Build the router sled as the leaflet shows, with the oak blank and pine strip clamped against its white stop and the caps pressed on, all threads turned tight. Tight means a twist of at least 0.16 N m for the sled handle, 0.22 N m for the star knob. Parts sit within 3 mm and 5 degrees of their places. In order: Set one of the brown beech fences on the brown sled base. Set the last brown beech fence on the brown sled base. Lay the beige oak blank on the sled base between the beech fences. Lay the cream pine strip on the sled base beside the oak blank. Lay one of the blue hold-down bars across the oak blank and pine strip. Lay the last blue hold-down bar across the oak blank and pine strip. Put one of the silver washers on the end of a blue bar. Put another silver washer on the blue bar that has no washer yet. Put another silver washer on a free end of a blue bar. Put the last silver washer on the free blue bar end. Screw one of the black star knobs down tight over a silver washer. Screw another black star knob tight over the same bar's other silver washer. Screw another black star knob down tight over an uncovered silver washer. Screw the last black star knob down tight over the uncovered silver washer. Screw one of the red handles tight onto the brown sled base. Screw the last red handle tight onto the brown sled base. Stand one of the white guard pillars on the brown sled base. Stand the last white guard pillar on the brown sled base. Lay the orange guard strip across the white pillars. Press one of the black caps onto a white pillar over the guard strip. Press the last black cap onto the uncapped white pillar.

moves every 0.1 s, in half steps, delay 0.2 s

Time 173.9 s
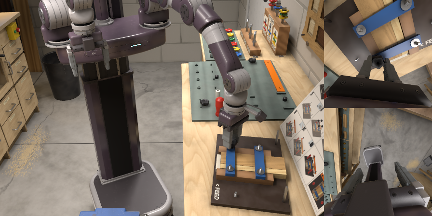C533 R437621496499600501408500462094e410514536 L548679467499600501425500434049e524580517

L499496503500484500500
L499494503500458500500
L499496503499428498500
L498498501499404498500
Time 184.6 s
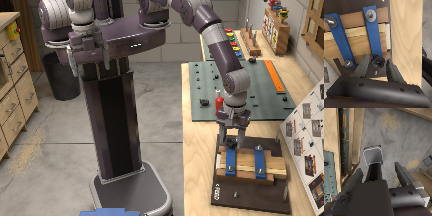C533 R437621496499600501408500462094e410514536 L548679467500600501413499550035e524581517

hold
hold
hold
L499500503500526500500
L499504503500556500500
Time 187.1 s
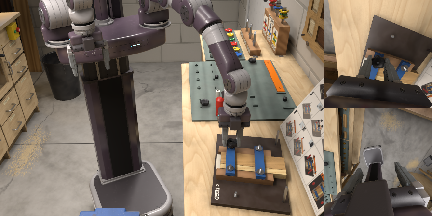C533 R437621496499600501408500462094e410514536 L548679467499600501598501480035e524581517

Re500502500 L497504499500596500500e502498495
L497504499500596500500
L497504499500598500500
L497504499500596500500
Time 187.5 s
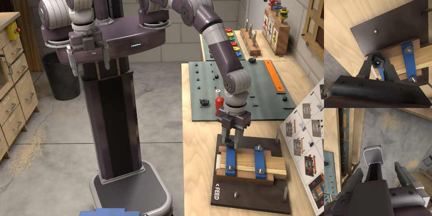C533 R437621496499600501408500462094e410514536 L549679467499600501560501420035e524580516

L497504499500594500500
L496504502500584500500
L496504502500566500500
L496504502500538500500
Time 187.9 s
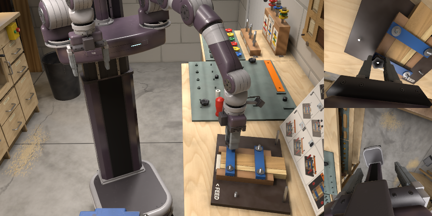C533 R437621496499600501408500462094e410514536 L549679467500600501499501400035e524580516

L496504502500516500500
hold
hold
L496504502500504500517
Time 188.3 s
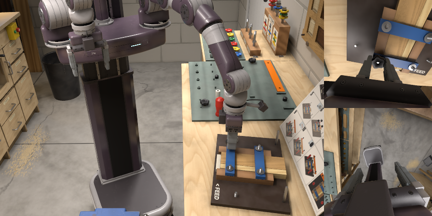C533 R437621496499600501408500462094e410514536 L549679467500600501483501401035e524580516

hold
hold
hold
hold
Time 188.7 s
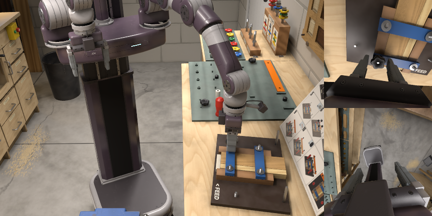C533 R437621496499600501408500462094e410514536 L548680467500600501482501402052e524581516

hold
L498490501
L499480503
L502466508500496500500
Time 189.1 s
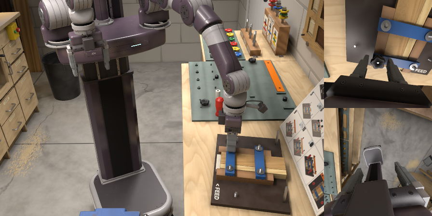C533 R437621496499600501408500462094e410514536 L548679467500600501482501402052e524580516

L505456518500492500500
L511456537500480500500
L518462561500468500505
L525470580500458500500
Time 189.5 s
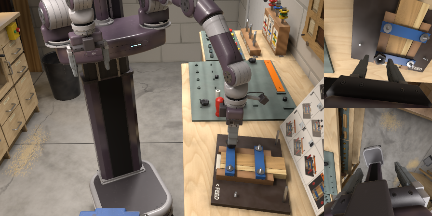C533 R437621496499600501408500462094e410514536 L550672471500600500489500401052e525570519

L532478596500450500500
L533484603501446502500
L534484604501446502500
L534484604502446499500
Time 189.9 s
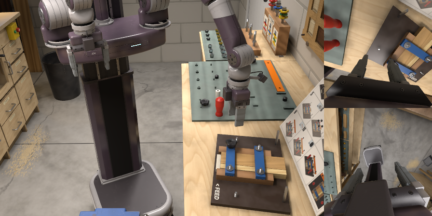C533 R437621496499600501408500462094e410514536 L556667490499600500525500403057e530557528

L533486603502446499500
L533490603502444499500
L534494604502444499500
L535496606500444500500
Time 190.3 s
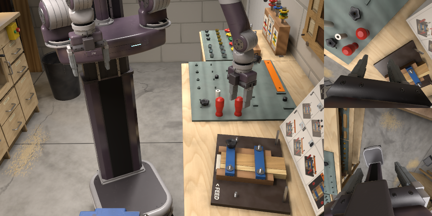C533 R437621496499600501408500462094e410514536 L564664512500600500561500421057e536549540

L533498605500446500500
L533500605503446501500
L534504604503444501500
L534506604502444499500
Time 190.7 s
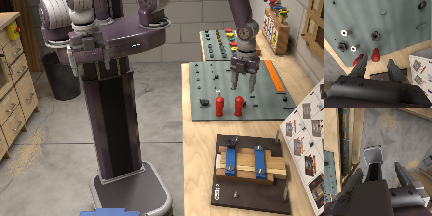C533 R437621496499600501408500462094e410514536 L571663535500600499588500453057e542545554

L534506604502444499500
L534508607502444499500
L533508605502446499500
L534508604502446499500
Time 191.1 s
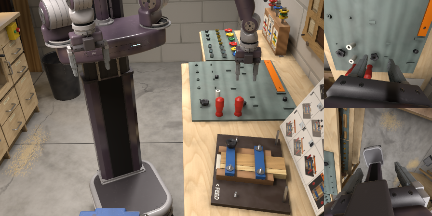C533 R437621496499600501408500462094e410514536 L579665557500600499600500493057e548546567

L535508606502444499500
L533510605502444499500
L533510605502446499500
L533510605502446499500
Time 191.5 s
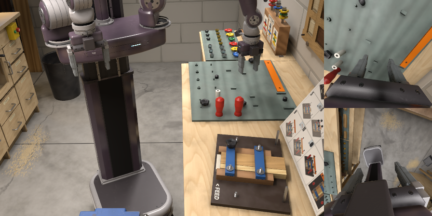C533 R437621496499600501408500462094e410514536 L587668579500600499594501534057e553549582

L535508606502444499500
L534508604502444499500
L533510605502444499500
L533510605502444499500
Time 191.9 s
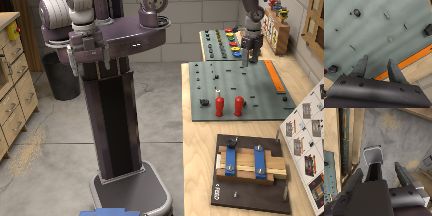C533 R437621496499600501408500462094e410514536 L594670601500600499573501569057e556554596

L534512604502444499500
L534512604502446499500
L532510601502446499500
L530510596502450499500
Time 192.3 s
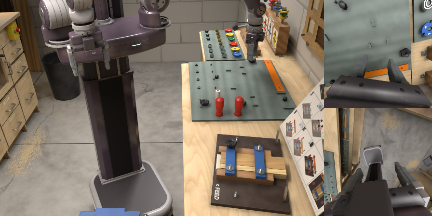C533 R437621496499600501408500462094e410514536 L602673624499600499539501592057e558563610

L526508584502456499500
L519506560501468497500
L511504537501480497500
L505500518502490499500
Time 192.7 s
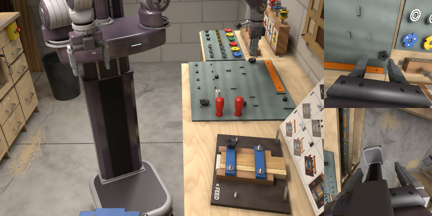C533 R437620496499600501408500462094e410514536 L607675641499600499508501600057e558573619

hold
hold
hold
hold
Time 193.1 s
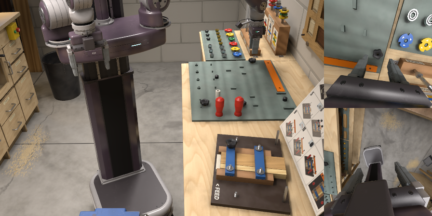C533 R437621496499600501408499462094e410514536 L608675643500600500504500600057e558575620

hold
L499498498
L498498496
hold
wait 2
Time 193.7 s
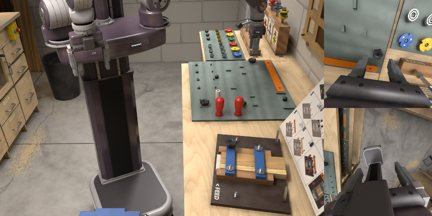C533 R437620496499600501408499462094e410514536 L608675643500600500504500600057e558575620

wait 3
L497508499
L497520499
L497536499
L500546500500502500500
L500544500
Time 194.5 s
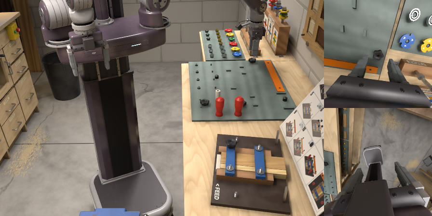C533 R437621496499600501408500462094e410514536 L608678643500600500504500600057e559579620

L499534498
L497520499
L497510499
L497504499
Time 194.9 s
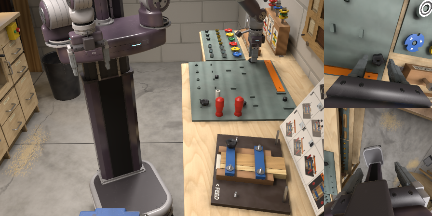C533 R437620496499600501408499462094e410514536 L608688643499600500505500600057e559587620

hold
hold
L497498499500500500460
L497498499500500500460
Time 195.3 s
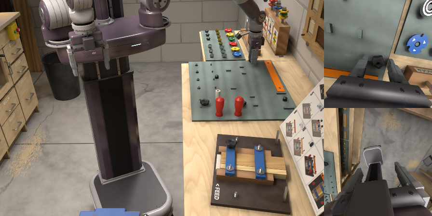C533 R437621496499600501408499462094e410514536 L608689643500600500505500600057e559587620

L497498499500500500460
L499496498500500500490
L499496498500500500490
L497498499499500498490
hold
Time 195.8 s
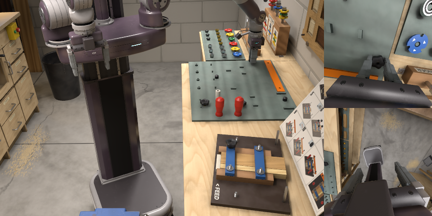C533 R437620496499600501408499462094e410514536 L608689643499600500505500600035e559587620

L498498501500500500500
hold
L499498498
hold
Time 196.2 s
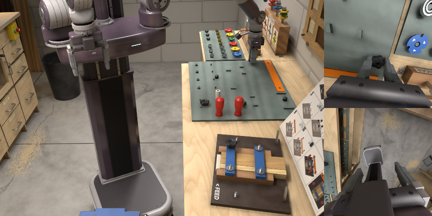C533 R437620496499600501408499462094e410514536 L608689643500600499505501600035e559587621

hold
hold
L497490499
L497480499
L495466496500498500500
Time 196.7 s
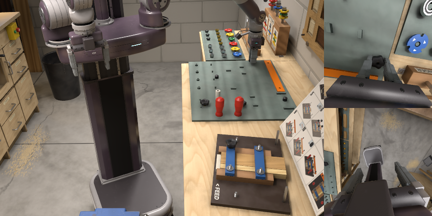C533 R437621496499600501408499462094e410514536 L608688643500600499505501600035e559587620

L492454490500496500500
L487448475500488500500
L477450458500480500500
L467458436500470500500
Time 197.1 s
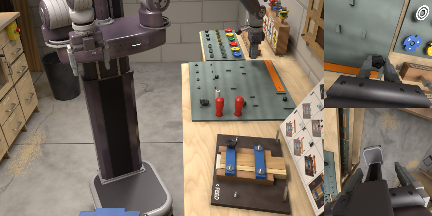C533 R437620496499600501408499462094e410514536 L607680641500600500500500600035e559576619

L458466420498464501500
L454470411498460501500
L451472411498458501500
L450476409498456501500
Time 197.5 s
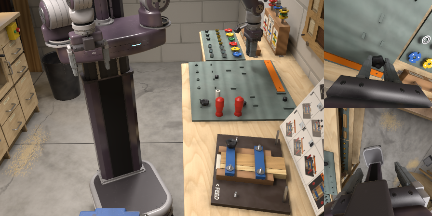C533 R437621496499600501408499462094e410514536 L599672625501600500475500597035e556561610

L450478409498456501500
L452480408498458501500
L452482408498458501500
L450484409498456501500
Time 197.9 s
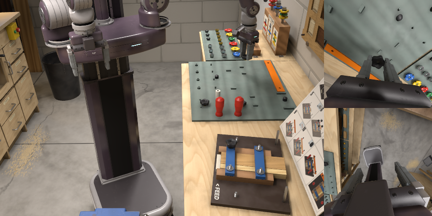C533 R437621496499600501408499462094e410514536 L588667605501600501445500583035e552550599

L450486409498456501500
L452490408497456499500
L451492406497456499500
L449492407496456502500
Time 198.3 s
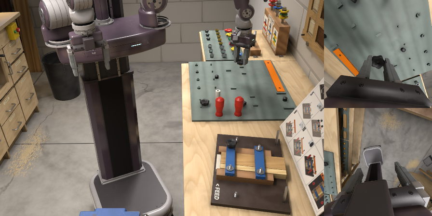C533 R437621496499600501408499462094e410514536 L578664586501600501421500561035e548543586

L449494407496456502500
L450496404497456499500
L451498406497456499500
L454500416498460501500
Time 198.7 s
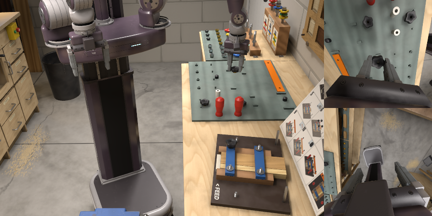C533 R437621496499600501408499462094e410514536 L567663566501600501405500531035e543540572

L461502428498466501500
L469502448498476501500
L480500468498484501500
L490500485
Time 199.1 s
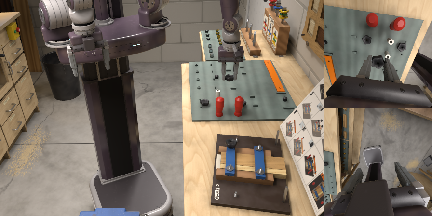C533 R437621496499600501408499462094e410514536 L559664550500600501400500507035e538540561

hold
hold
hold
hold
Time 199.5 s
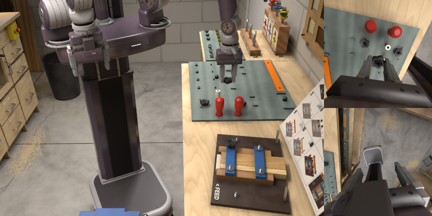C533 R437621496499600501408499462094e410514536 L558664548500600500400500503035e538541559

hold
hold
L499498503
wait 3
B502499501
B507495502
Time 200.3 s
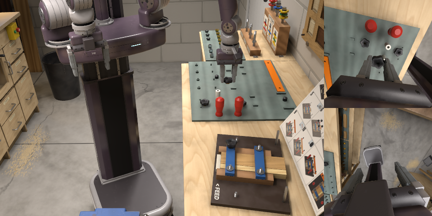C533 R437621496499600501408499462094e410514536 L558664548500600500400500504035e538541560

B514488505
B522482507
B530477510
B537473512
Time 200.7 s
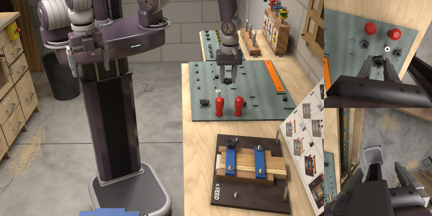C533 R436620490499600500408499460094e409514529 L557664544500600500400500502035e536541554

B542468514
B546465515
B549462516
B552460517
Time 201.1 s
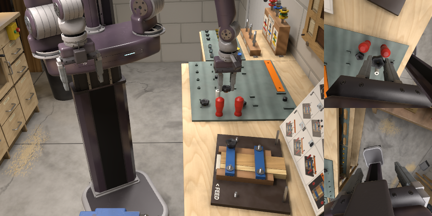C533 R434621467499600501410499457094e406514506 L553664526500600500400500498035e532541536

B553460517
B554459517
B553459517
B550462517
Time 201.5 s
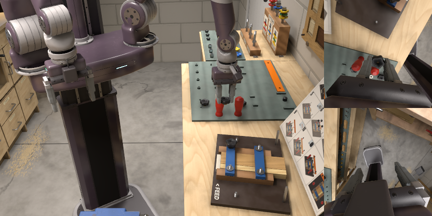C533 R433621439499600501412499452094e402514476 L548664504500600500400500493035e527541513

B547465515
B543468514
B538471512
B532476510
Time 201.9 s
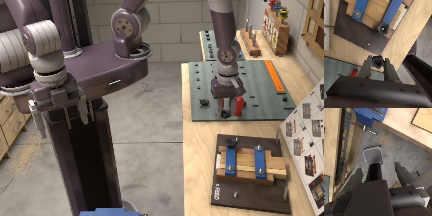C533 R433621412499600501415500448094e401514449 L545664483500600501401500488035e524541492

B524481508
B517487506
B509493503
hold
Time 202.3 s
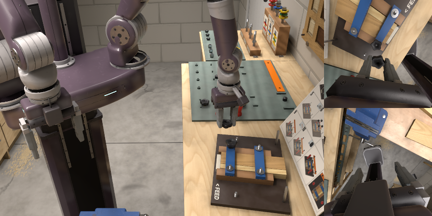C533 R434621398499600501416500446094e401514434 L544664472500600501401500486035e522541480

hold
hold
L499498498
hold
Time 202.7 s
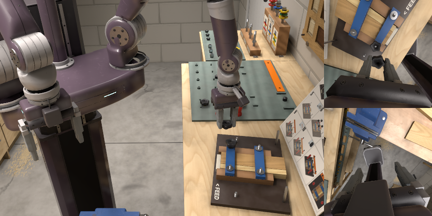C533 R434620399499600500416499445094e401514433 L544664473500600500401500485035e522541479

hold
hold
hold
L496498489500494500500
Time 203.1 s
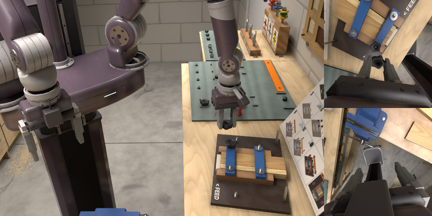C533 R434621398499600501416500446094e401514433 L544664472500600501401500485035e522541479

L495500471500486500500
L496502443500474500500
L495506421499464498500
L494512405499458498500
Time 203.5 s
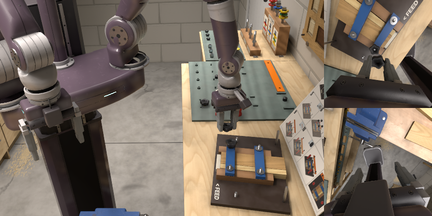C533 R434621399499600501416499446094e401514433 L544665465500600501403500474035e521542474

L494520401498456501500
L494526414498460501500
L495528437497470499500
L495524462497482499500
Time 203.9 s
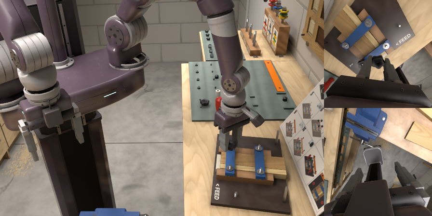C533 R434621398499600501416499445094e401514433 L543669446499600502416500446035e520548461

L496516484500492500500
L497508495500496500500
hold
hold
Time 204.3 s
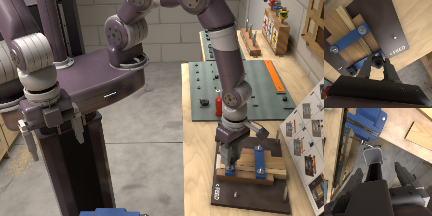C533 R434621398499600501416499445094e401514433 L543673440499600502421500439035e520552457

hold
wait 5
L500500500498500501500
L499502498
L497508499
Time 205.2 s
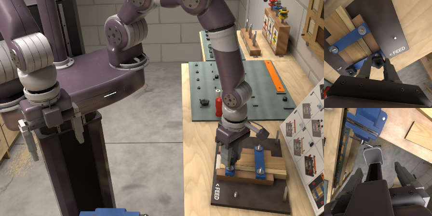C533 R434621398499600501416500445094e401514433 L543674440499600501421500439035e521552457

L498512501499500498500
L498512501
L498508501
hold
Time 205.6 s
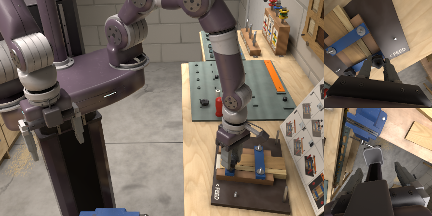C533 R434621398499600501416500445094e401514433 L543676440499600501421500439035e521554457

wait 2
L498500501
L498504501
L498504501
L498502501
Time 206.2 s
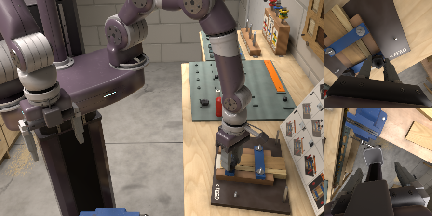C533 R434621398499600501416500445094e401514433 L543677440499600501421500439035e522555456

L498502501
L498502501500506500500
L498502501500530500500
L498502501500558500500
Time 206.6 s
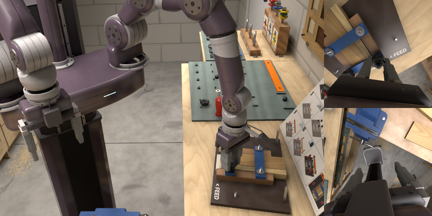C533 R434621398499600501416500445094e401514433 L543677440499600500421500439035e522556456

L498502501500586500500
L498502501500606500500
L499502503500614500500
L499502503500616500500
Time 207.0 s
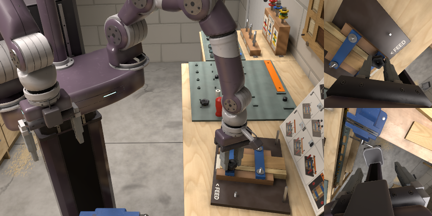C533 R434621398499600501416500445094e401514433 L543677440499600501401499485035e522556456

L499502503500616500500
L499502503500616500500
L501502502500618500500
L501502502500618500500
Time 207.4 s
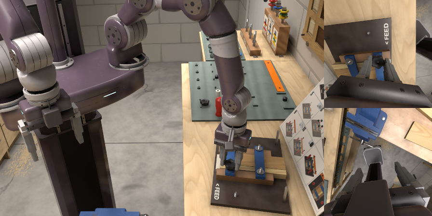C533 R434621398499600501416500446094e401514433 L543678440499600500424499565035e522556456

L501502502500616500500
L501502502500616500500
L501502502500618500500
L500502500500618500500
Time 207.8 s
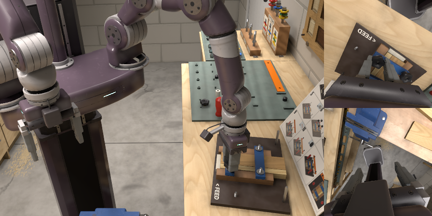C533 R434621398499600501416500445094e401514433 L543678440499600500501500600035e522556456

L500502500500616500500
L502502499500616500500
L502502499500616500500
L500502500500616500500
